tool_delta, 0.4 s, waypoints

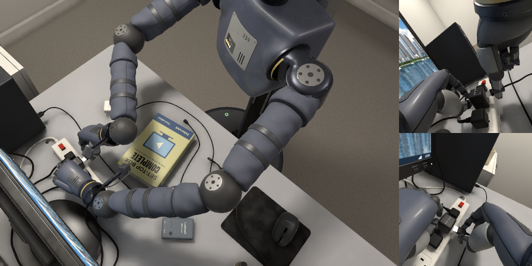R -274 968 437, -21 95 -23, -77 -1 64, 3, tips 16 34 124, 16 59 125, 7 45 63, -10 43 55, -22 42 51. L -320 964 383, -40 83 39, 71 55 -43, 0, tips 14 -38 125, 16 -56 126, 6 -43 74, -10 -40 66, -21 -39 59. Base. Camera 1028, 6 88 48, 100 -7 0

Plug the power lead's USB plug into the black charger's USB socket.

R502501501501500500497t502517494i502484494m500500500r500500500l501499501 L502498502500501501501t504502500i500500500m500500500r500500500l500500500 B500500500
